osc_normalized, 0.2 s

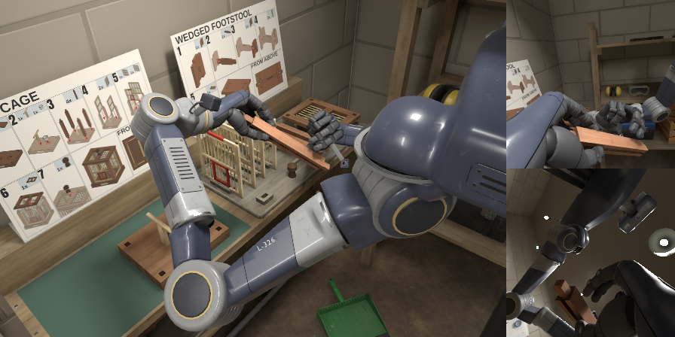R 357 40 256, -4 100 9, -67 -9 74, 33, tips 15 23 125, 24 71 126, 6 71 125, -10 40 65, -21 39 59. L 416 110 314, -43 -53 -73, -37 84 -39, 16, tips 15 -31 124, 21 -62 126, 4 -62 126, -13 -56 122, -28 -58 109. Base. Camera -68 610 751, 58 -54 -61, -72 -70 -5

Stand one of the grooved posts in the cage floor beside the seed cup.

[0.007, -0.116, -0.012, 0.000, 0.000, 0.000, 0.32, 0.000, 0.000, 0.000, 0.000, 0.000, 0.000, 0.000, 0.000, 0.000, 0.000, 0.000, 0.000, 0.000, 0.000, 0.000, 0.000, 0.000, 0.000, 0.000, 0.000, 0.000, 0.98, 0.000, 0.000, 0.000, 0.000, 0.000, 0.000, 0.000, 0.000, 0.000, 0.000, 0.000, 0.000, 0.000, 0.000, 0.000, 0.000, 0.000, 0.000]
